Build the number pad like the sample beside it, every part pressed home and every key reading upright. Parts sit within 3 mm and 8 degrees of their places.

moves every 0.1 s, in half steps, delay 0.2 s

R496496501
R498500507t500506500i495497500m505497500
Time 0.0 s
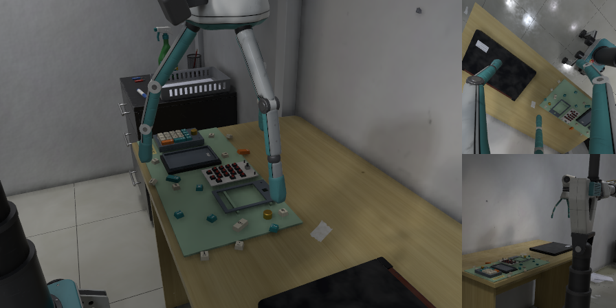C528 R498553347500600500450500586175t500404700i583548700m417548700e423492295

R498506517t500512500i490494500m510494500
R499508521t500512500i490494500m510494500
Rt500511500i491495500m509495500
Rt500511500i490495500m510495500
Rt500511500i491495500m509495500
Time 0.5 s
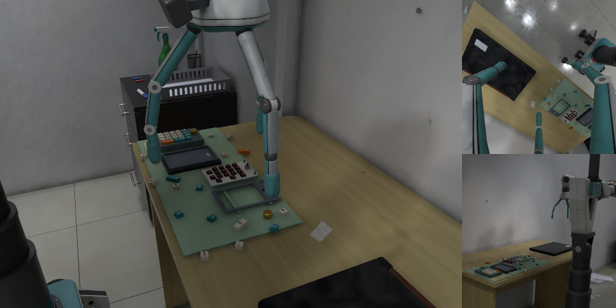C528 R498554349500600500450500587157t500415700i573542700m427542700e424492296

Rt500511500i491495500m509495500
R496498501t500511500i491494500m509494500
Rt500511500i491494500m509494500
Rt500511500i490494500m510494500
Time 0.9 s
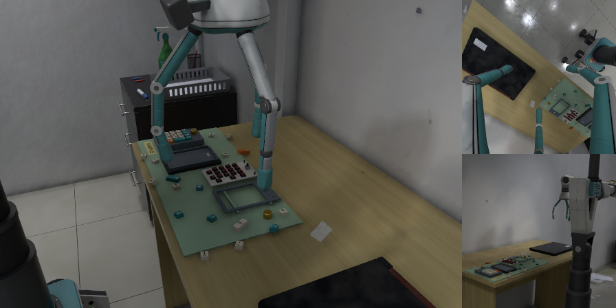C528 R498554350500600500450500587130t500430700i562536700m438536700e424492296

R494496502t500511500i490495500m510495500
Rt500511500i490495500m510495500
R494494502t500512500i490494500m510494500
Rt500512500i490494500m510494500
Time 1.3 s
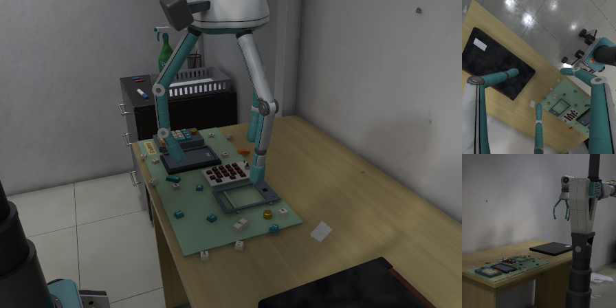C528 R498554350500600500450500586101t500444700i550529700m450529700e424492296

Rt500512500i490494500m510494500
Rt500512500i489494500m511494500
Rt500512500i489494500m511494500
Rt500513500i489494500m511494500
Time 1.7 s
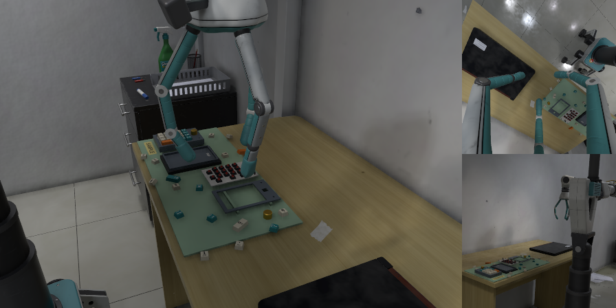C528 R497554350500600500450500586071t500460700i537521700m463521700e424492296

Rt500511500i489494500m511494500
Rt500506500i495497500m505497500
Rt500503500i495497500m505497500 B505507494
Rt500504499i495497499m505497499 B513518483
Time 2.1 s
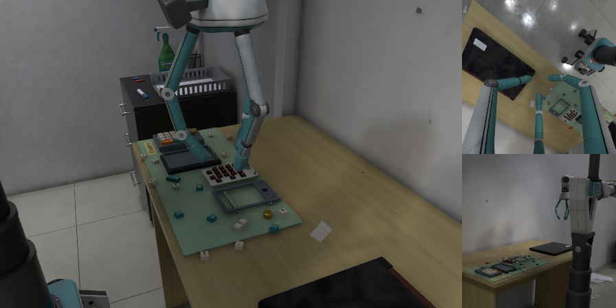C528 R497554350500600500450500587039t500476700i523514700m477514700e424492296

R496496507t500511497i487492496m513492496 B523531472
Rt500499500i499499500m501499500 B529539465
Rt500496501 B531542463
B527537467
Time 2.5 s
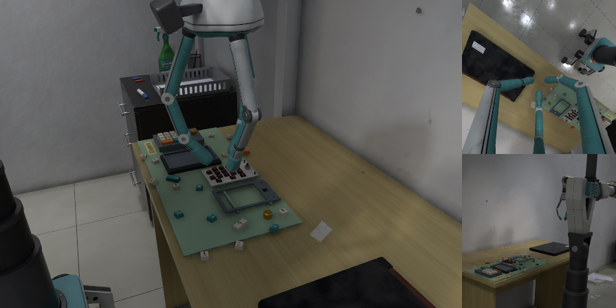C528 R496554350499600501454499589022t500483699i515509698m485509698e420492301

B519525477
B509510489
hold
hold
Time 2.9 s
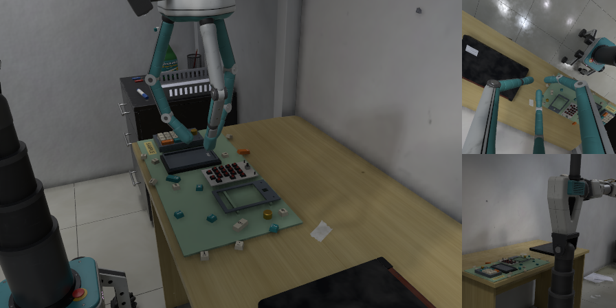C528 R489552361500600499462501593028t500480700i517510700m483510700e410492315

hold
hold
hold
hold
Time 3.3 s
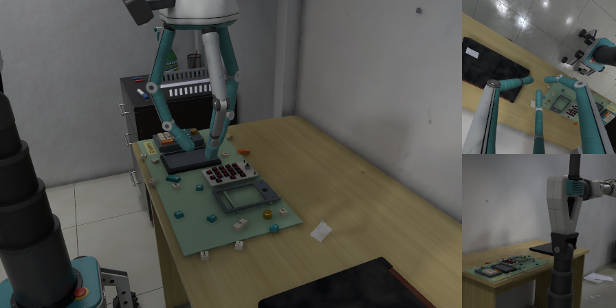C528 R491554356499600501463499593028t500480700i517510700m483510700e410492314

hold
hold
hold
hold
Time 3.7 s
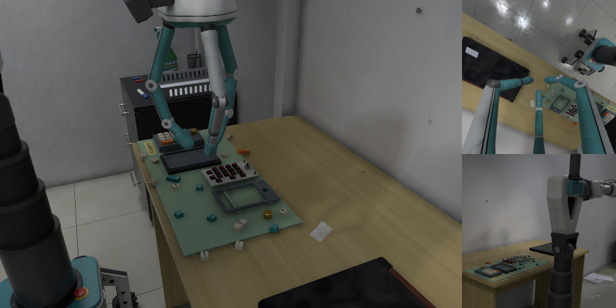C528 R490554358500600500463500593028t500480700i517510700m483510700e410492314

R498498501 B500500500
R502500506
R508502514498498501500
R519508524498494499500
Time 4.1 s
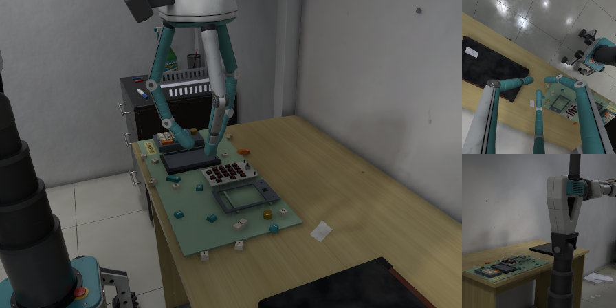C528 R490554358500600500463500593028t500480700i517510700m483510700e410492315

R532514533498492499500
R541522545496490499500
R549528557496488499500
R555536572496486499500
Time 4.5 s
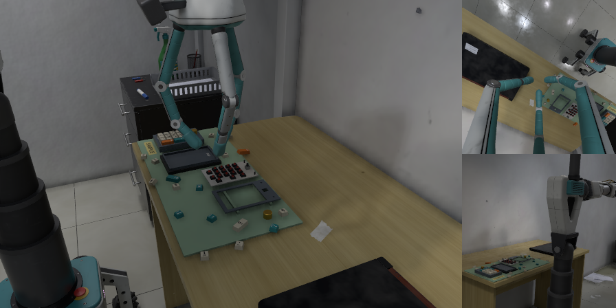C528 R493555361500600499460501592028t500480700i517510700m483510700e414493316

R558542586496484499500
R559550598496482499500
R559558613496482499500
R556564624498480499500
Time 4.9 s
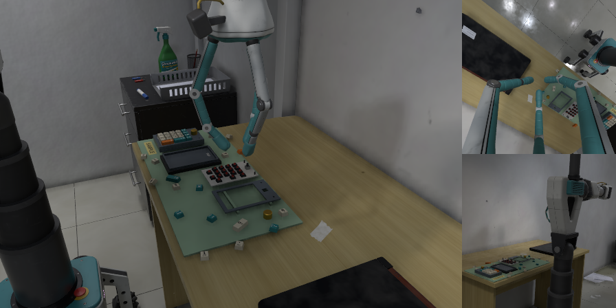C528 R503562372500600496453503588028t500480700i517510700m483510700e428498322

R549568636499480498500e592566581
R539572647499480498500e586574589
R529576654499480498500e580578597
R520578658499480498500e571578603
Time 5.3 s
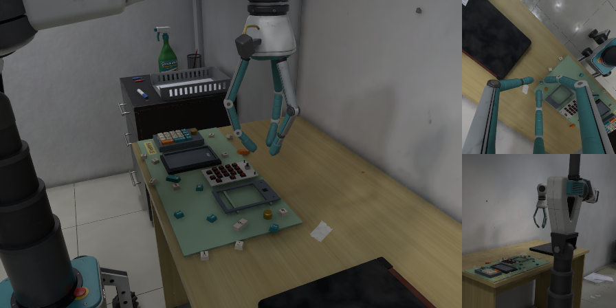C528 R513573392500600494443505582028t500480700i517510700m483510700e446507334

R508576661502480499500e559578604
R495574661504482499500e547582607
R486570655504484499500e536576604
R478564649504484499500e527572600
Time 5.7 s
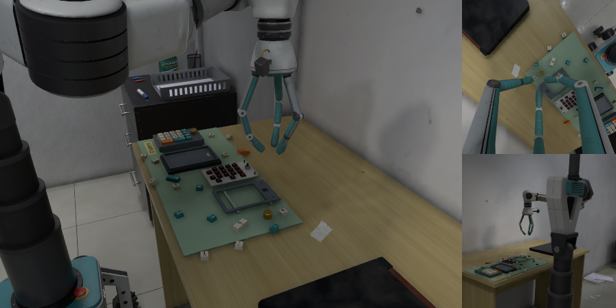C528 R518587420501600494433505574028t500480700i517510700m483510700e460521353

R471558640504486501500e520564598
R468550629504488501500e511560588
R466542613504490501500e504552578
R468534596504490499500e499544565
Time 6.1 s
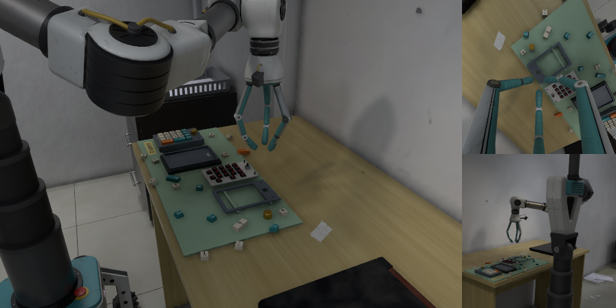C528 R515599446500600496426503568028t500480700i517510700m483510700e466534372

R471528578504492499500e496536553
R477520560504494499500e496528540
R482512540
R489504522
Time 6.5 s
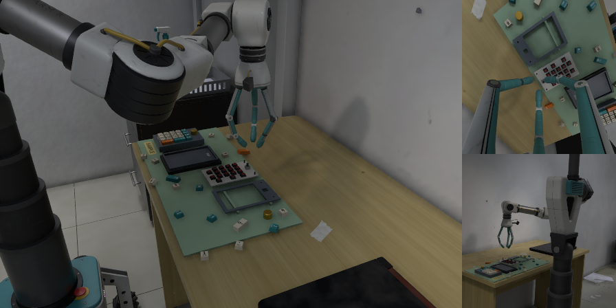C528 R510606464500600499422501563028t500480700i517510700m483510700e466542385

hold
hold
hold
hold
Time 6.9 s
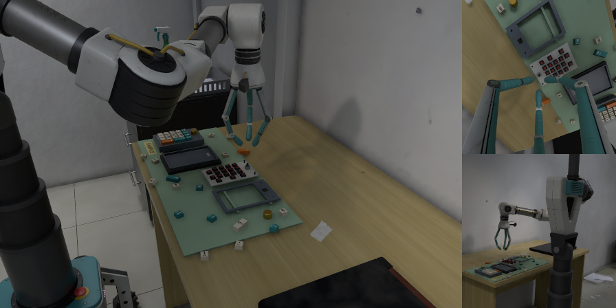C528 R508608469500600500422500562028t500480700i517510700m483510700e466544388

R498506501
R496546501
R496586501
R496580501
R498544501502498499500
hold
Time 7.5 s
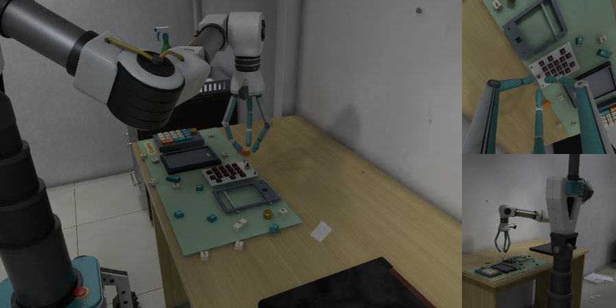C528 R508614470500600500422500562028t500480700i517510700m483510700e465547389

hold
hold
hold
hold
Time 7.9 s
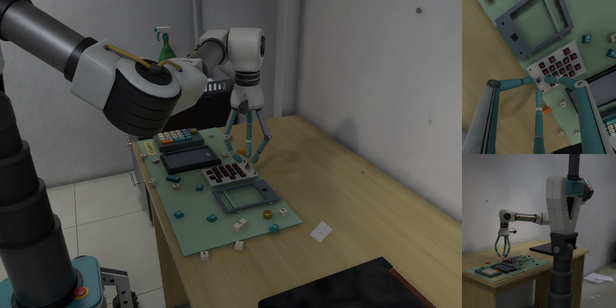C528 R508620470500600501421500561028t500480700i517510700m483510700e463549389

R498506501498502501500t500501500i499499500m501499500
R499514498t500505499i493496498m507496498
R498520501498502501500t500502500i498499500m502499500
R498520501t500503499i497498499m503498499
R498514501t500507498i492495497m508495497
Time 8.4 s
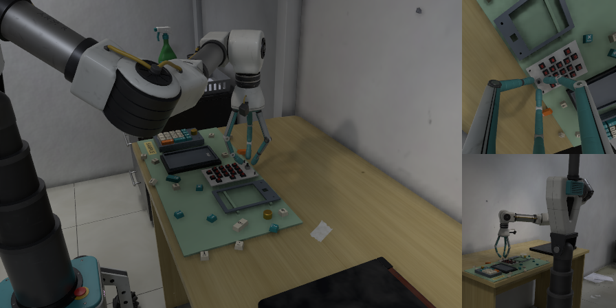C528 R508622469500600500422500562020t500483699i514508699m486508699e463549389

R498508501t500502500i498499500m502499500
Rt500505499i493497498m507497498
R496500501t500496502i506504503m494504503
Rt500500501i501501502m499501502
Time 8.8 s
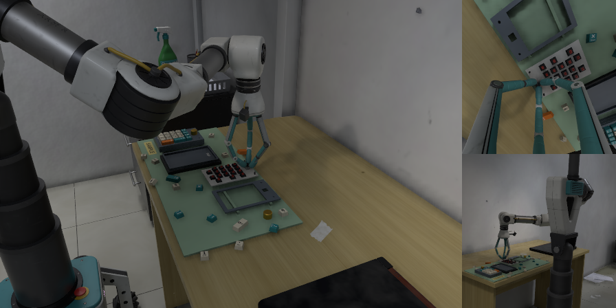C528 R508625469499600500422500562011t500487698i509505698m491505698e463550390

Rt500502501i500500502m500500502
Rm504498500
Rt500504500i495497500m505497500
Rt500499500i496497500m500499500
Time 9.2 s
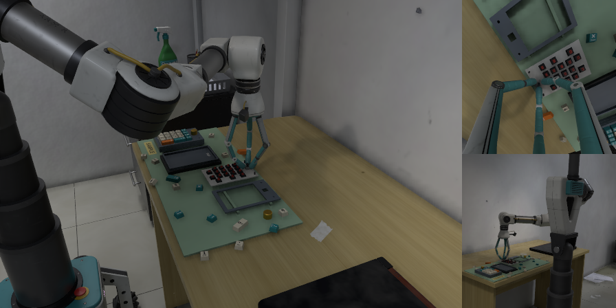C528 R508625469500600500422500562011t500488699i510506700m490506700e463550390

Rt500501500i498499499m502498499
Rt500507497i493496496m509495496
Ri492495496m510494496
Rt500507498i492495497
Ri491495496m510494496
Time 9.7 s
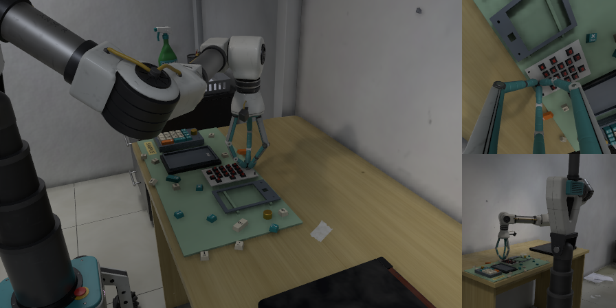C528 R508625469500600500422500562004t500491698i507504699m493505699e463550390

R498498501t500507498i490494496m511493495
R498492501t500508497i489494495m513492494
R498484501
R499474502t500507498i490494496m512493495
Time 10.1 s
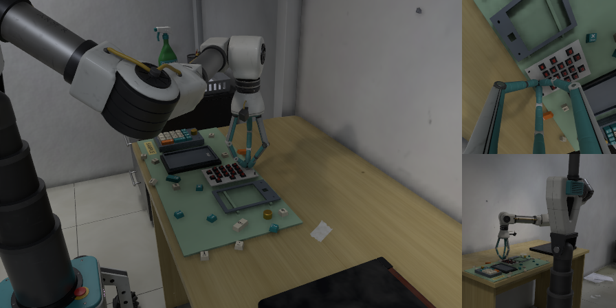C528 R508625469500600500422500562003t500492698i506503698m493505699e463550390

R499466502
R498460501
R498458501t500508497i488492495m514492494
R498458501t500510496i486491493m516491493
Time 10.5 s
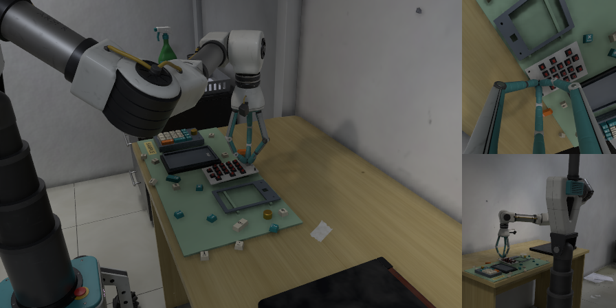C528 R508621469500600500422500562003t500492699i506504699m493504699e463549389

R498462501t500511496i485491493m518491492
R498472501
hold
Ri485490493
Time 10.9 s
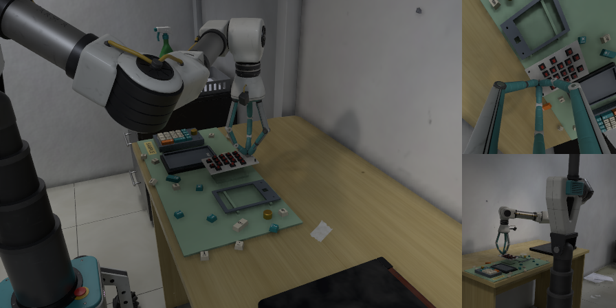C528 R508614469500600500422500562003t500492698i505504699m493505699e464547389

hold
hold
R489496507
R481496513
R464498526499500498500
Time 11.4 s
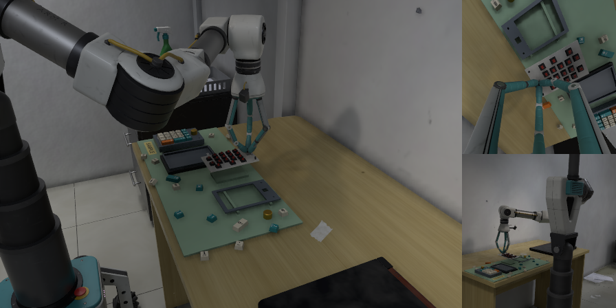C528 R508613469500600500422500562003t500492698i505504699m493505699e465546389

R448498537
R432498549499498498500
R424496558501498498500
R417498562501496498500
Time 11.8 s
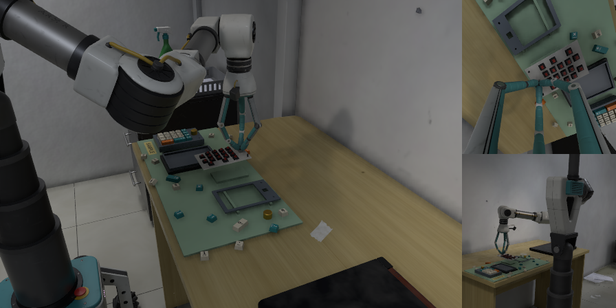C528 R502613474501600500422501562003t500492698i505504699m493505699e464548390

R417498562
R422504558499498498500
R433512551499498498500
R448522539
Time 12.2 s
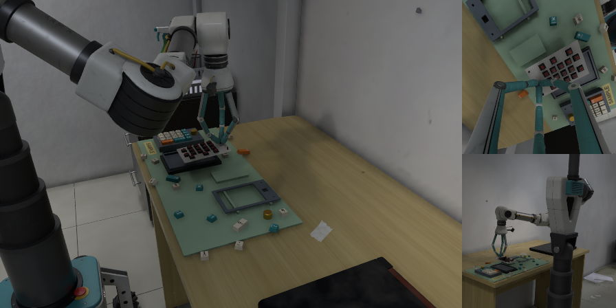C528 R489613484502600500421501561003t500492698i505504699m493504699e463552395

R466524526
R480522511
R491514505
R496508501
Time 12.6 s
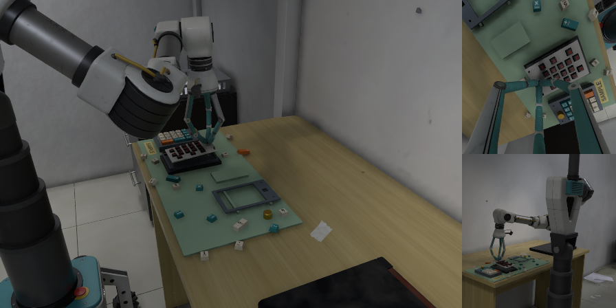C528 R480617491503600500420502560003t500492698i505504699m493505699e461555401

hold
Ri486489493
hold
hold
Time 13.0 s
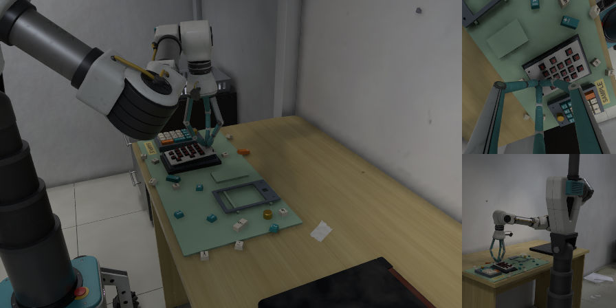C528 R480619491503600500420502560003t500492698i505504699m493505699e460556401

R496498501499500498500
R496500501499500496500
R498502501
R498504501
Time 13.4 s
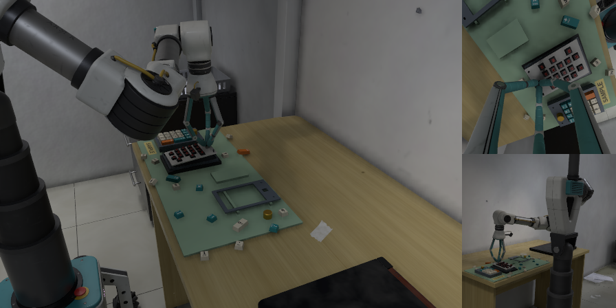C528 R480619491503600500420503560003t500492698i506504699m493505699e460556401

R496504501
R494502502
R494502502502500501500
R496504499505500505500
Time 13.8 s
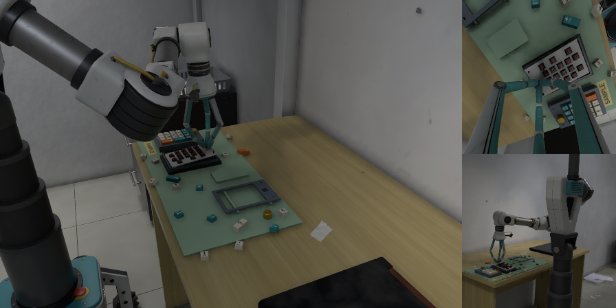C528 R480620491505600500420504560003t500492698i506504699m493505699e460557401

R499510498504500507500
R499512498501500510500
R502512501497500511500i485491493m516490493
R501510504497500511500
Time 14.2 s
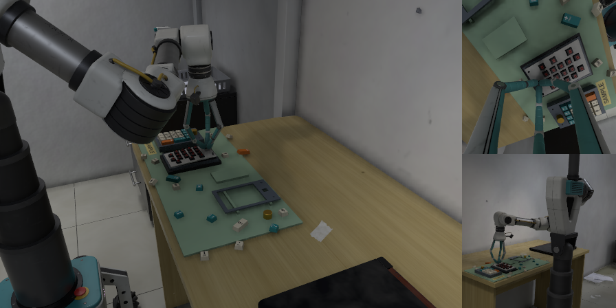C528 R480622490502600502420500560003t500492698i505503699m493504699e459557400

R501506504t500507497i491494495m511494495
Rt500498500i501500499m501499498
Rt500493501i508504501m494504500
Rt500492501i509505501m492505500
